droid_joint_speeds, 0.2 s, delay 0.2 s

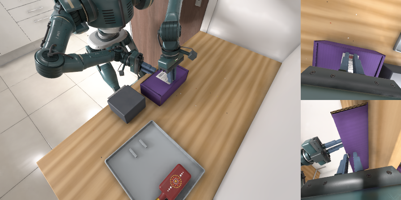R joints 85 40 -119 133 -21 -74 20, 463 -55 62, 91 38 -16, -17 -3 -99, 16. L joints 112 -6 -122 56 -61 72 61, 572 -39 85, 18 2 -98, 13 -99 0, 13. Torso joints 262. Base. Camera 836 -390 545, -43 36 -83, 65 76 -1

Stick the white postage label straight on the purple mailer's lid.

[0.00, 0.00, 0.00, 0.00, 0.00, 0.00, 0.00, 0.85, 0.09, 0.06, 0.00, 0.29, -0.02, -0.07, 0.19, 0.88, 0.000, 0.000, 0.000, 0.00]
